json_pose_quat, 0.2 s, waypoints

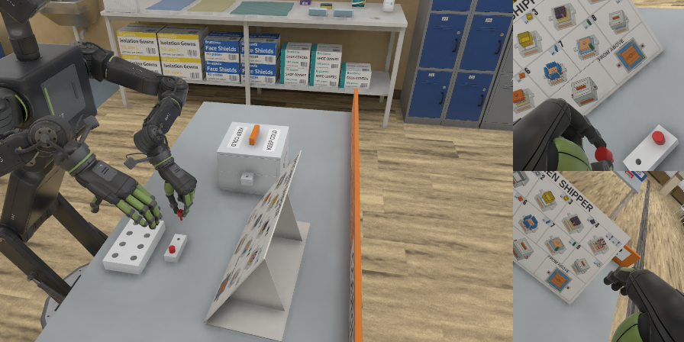R 468 -387 297, 0 0 -100, 100 0 0, 96, tips 15 -25 116, 21 118 116, 4 119 118, -12 119 114, -28 112 97. L 477 -145 109, -3 -12 -99, -97 26 0, 2, tips 15 -35 124, 17 -60 125, 6 -44 64, -10 -41 57, -21 -40 52. Base. Camera 879 -984 865, -17 81 -57, 98 20 -1
{"right": {"position": [0.468, -0.387, 0.297], "rotation": [0.001, -0.708, -0.706, 0.000], "gripper": 0.096, "thumb": [0.015, -0.025, 0.116], "index": [0.021, 0.118, 0.116], "middle": [0.004, 0.119, 0.118], "ring": [-0.012, 0.119, 0.114], "little": [-0.028, 0.112, 0.097]}, "left": {"position": [0.477, -0.145, 0.109], "rotation": [0.050, 0.608, -0.791, 0.040], "gripper": 0.002, "thumb": [0.015, -0.035, 0.124], "index": [0.017, -0.060, 0.125], "middle": [0.006, -0.044, 0.064], "ring": [-0.010, -0.041, 0.057], "little": [-0.021, -0.040, 0.052]}, "base": [0.000, 0.000, 0.000]}

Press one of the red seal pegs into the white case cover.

{"right": {"rotation": [0.000, -0.708, -0.706, 0.000], "thumb": [0.015, -0.025, 0.115], "little": [-0.028, 0.115, 0.094]}, "left": {"position": [0.490, -0.100, 0.137], "rotation": [0.051, 0.608, -0.791, 0.038], "gripper": 0.000, "thumb": [0.019, -0.065, 0.111], "index": [0.021, -0.032, 0.111], "middle": [0.006, -0.044, 0.063]}}
